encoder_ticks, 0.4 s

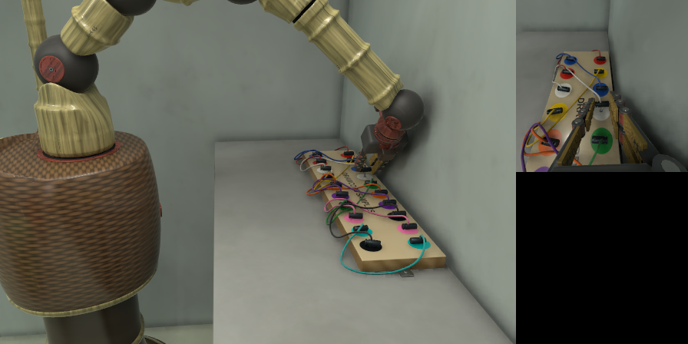R joints 29 45 29 59 50 67 48, 722 -164 61, 23 67 -70, 96 -29 4, 29. Torso joints 203. Base. Camera 55 -1056 475, 35 86 -37, 93 -37 0
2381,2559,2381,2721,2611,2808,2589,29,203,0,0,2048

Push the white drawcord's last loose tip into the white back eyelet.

2318,2492,2375,2774,2429,2667,2746,27,203,0,0,2048
